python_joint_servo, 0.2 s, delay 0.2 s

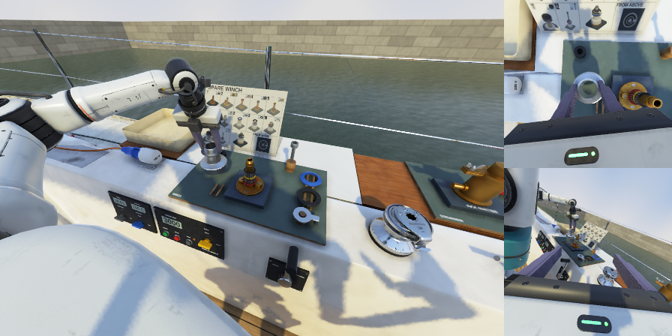R joints -34 30 69 129 -40 88 -64, 258 -301 275, 49 87 -7, 86 -46 21, 128. L joints 99 76 -90 103 -101 86 52, 495 453 157, 30 14 -94, 41 -91 0, 51. Torso joints 306. Base. Head 33 40. Camera 142 46 494, 64 41 -65, 54 -84 0
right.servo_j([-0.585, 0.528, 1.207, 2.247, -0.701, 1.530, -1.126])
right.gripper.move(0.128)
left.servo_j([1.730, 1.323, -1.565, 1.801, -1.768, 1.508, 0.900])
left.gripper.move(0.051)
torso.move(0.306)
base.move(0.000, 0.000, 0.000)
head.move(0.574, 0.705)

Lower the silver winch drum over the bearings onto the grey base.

right.servo_j([-0.586, 0.527, 1.206, 2.246, -0.701, 1.532, -1.128])
left.servo_j([1.881, 1.213, -1.495, 1.769, -1.658, 1.682, 0.824])
left.gripper.move(0.041)
head.move(0.572, 0.705)
